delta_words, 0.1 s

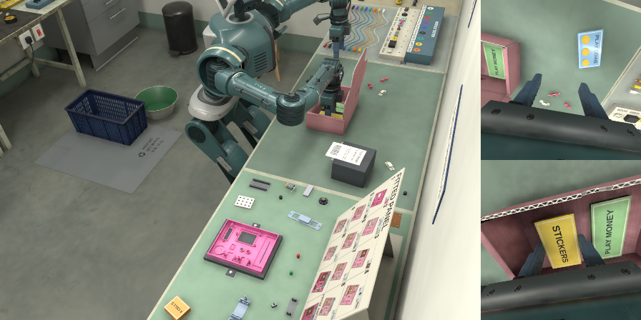R 276 1055 1382, 6 100 -3, 41 0 91, 57. L 340 935 1655, 7 100 -4, 40 1 92, 66. Base. Camera 1082, -4 67 74, 100 6 0

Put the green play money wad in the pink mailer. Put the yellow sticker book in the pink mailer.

R down 12 tipaway 0 close 2 L right 2 away 7 tipaway 1 tipleft 1 B500500500
